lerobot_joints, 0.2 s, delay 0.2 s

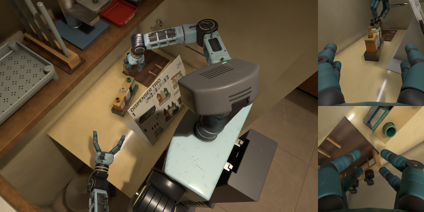R joints 79 58 -92 97 72 -71 -7, 534 -297 188, 22 -4 -97, 64 76 11, 32, tips 19 -25 131, 19 24 131, -19 24 131, -19 -24 131. L joints 5 58 -50 104 -4 31 123, 408 97 164, 44 -90 -7, -89 -43 -13, 112, tips 19 66 131, 19 -66 131, -19 -66 131, -19 66 131. Torso joints 808. Base. Camera 85 240 1099, 20 -40 -90, -85 -52 4
{"right_j1.pos": 79.0, "right_j2.pos": 58.4, "right_j3.pos": -92.2, "right_j4.pos": 97.2, "right_j5.pos": 71.8, "right_j6.pos": -71.0, "right_j7.pos": -7.1, "right_grip.pos": 29, "right_thumb_x.pos": 18.6, "right_thumb_y.pos": -24.8, "right_thumb_z.pos": 131.0, "right_index_x.pos": 18.6, "right_index_y.pos": 23.8, "right_index_z.pos": 131.0, "right_middle_x.pos": -18.6, "right_middle_y.pos": 23.5, "right_middle_z.pos": 130.9, "right_ring_x.pos": -18.6, "right_ring_y.pos": -23.8, "right_ring_z.pos": 130.9, "left_j1.pos": 4.7, "left_j2.pos": 58.1, "left_j3.pos": -50.0, "left_j4.pos": 104.2, "left_j5.pos": -3.6, "left_j6.pos": 30.6, "left_j7.pos": 122.5, "left_grip.pos": 100, "left_thumb_x.pos": 18.6, "left_thumb_y.pos": 66.1, "left_thumb_z.pos": 131.0, "left_index_x.pos": 18.6, "left_index_y.pos": -66.2, "left_index_z.pos": 131.0, "left_middle_x.pos": -18.6, "left_middle_y.pos": -66.2, "left_middle_z.pos": 131.0, "left_ring_x.pos": -18.6, "left_ring_y.pos": 66.2, "left_ring_z.pos": 131.0, "t1.pos": 808.2, "forward.pos": 0.0, "left.pos": 0.0, "turn_left.pos": 0.0}

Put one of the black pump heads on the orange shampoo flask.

{"right_j1.pos": 79.6, "right_j2.pos": 58.2, "right_j3.pos": -92.4, "right_j4.pos": 89.7, "right_j5.pos": 73.1, "right_j6.pos": -68.5, "right_j7.pos": -33.5, "right_grip.pos": 30, "right_thumb_x.pos": 18.6, "right_thumb_y.pos": -25.5, "right_thumb_z.pos": 131.4, "right_index_x.pos": 18.6, "right_index_y.pos": 25.3, "right_index_z.pos": 131.7, "right_middle_x.pos": -18.6, "right_middle_y.pos": 24.8, "right_middle_z.pos": 131.5, "right_ring_x.pos": -18.6, "right_ring_y.pos": -25.3, "right_ring_z.pos": 131.4, "left_j1.pos": 4.7, "left_j2.pos": 58.0, "left_j3.pos": -50.0, "left_j4.pos": 104.2, "left_j5.pos": -3.6, "left_j6.pos": 30.6, "left_j7.pos": 122.6, "left_grip.pos": 100, "left_thumb_x.pos": 18.6, "left_thumb_y.pos": 66.1, "left_thumb_z.pos": 131.0, "left_index_x.pos": 18.6, "left_index_y.pos": -66.2, "left_index_z.pos": 131.0, "left_middle_x.pos": -18.6, "left_middle_y.pos": -66.2, "left_middle_z.pos": 131.0, "left_ring_x.pos": -18.6, "left_ring_y.pos": 66.2, "left_ring_z.pos": 131.0, "t1.pos": 808.2, "forward.pos": 0.1, "left.pos": 0.0, "turn_left.pos": 0.0}
